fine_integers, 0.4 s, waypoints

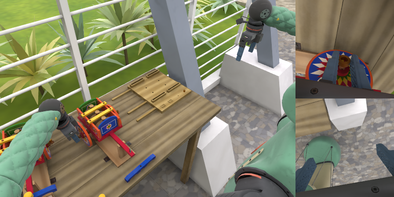R 450 -439 302, 0 0 -100, 0 -100 0, 110. L 747 369 73, 0 -21 -98, 100 0 0, 21. Base. Camera 103 526 833, 54 -50 -67, -68 -73 0
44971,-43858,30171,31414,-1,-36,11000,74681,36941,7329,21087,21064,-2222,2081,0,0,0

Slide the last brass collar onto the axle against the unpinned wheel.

44984,-43919,30153,31413,-2,-19,11000,74758,36135,7328,21163,21019,-2286,0,50,-15,-1
